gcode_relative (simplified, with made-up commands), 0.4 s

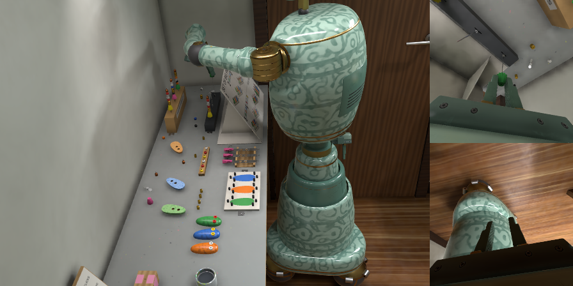R 53 -325 470, -23 30 -93, -80 -60 1, 30. L 564 2 971, -11 -23 -97, 91 -42 0, 16. Base. Camera -776 1351 1866, 59 -58 -56, -75 -66 -11

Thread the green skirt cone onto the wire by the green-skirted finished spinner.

T2 G91 G1 X0.1 Y-0.3 Z-4.1 A0.0 B0.0 C0.0 S0.0
